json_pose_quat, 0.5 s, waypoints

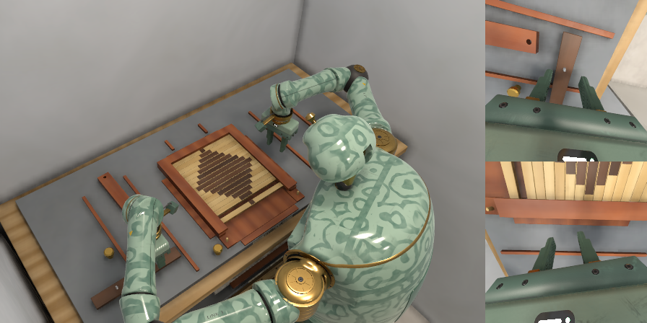R 408 -253 99, 0 0 -100, 100 -10 0, 40. L 488 274 89, -1 -3 -100, -94 35 0, 48. Base. Camera 41 663 1137, 31 -58 -76, -85 -52 5
{"right": {"position": [0.408, -0.253, 0.099], "rotation": [0.000, -0.741, -0.671, -0.001], "gripper": 0.040}, "left": {"position": [0.488, 0.274, 0.089], "rotation": [0.015, 0.572, -0.820, 0.008], "gripper": 0.048}, "base": [0.000, 0.000, 0.000]}

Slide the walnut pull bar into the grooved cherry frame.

{"right": {"position": [0.409, -0.264, 0.099], "rotation": [-0.001, -0.741, -0.672, 0.000]}, "left": {"position": [0.504, 0.306, 0.043], "rotation": [-0.001, 0.567, -0.824, 0.000]}}
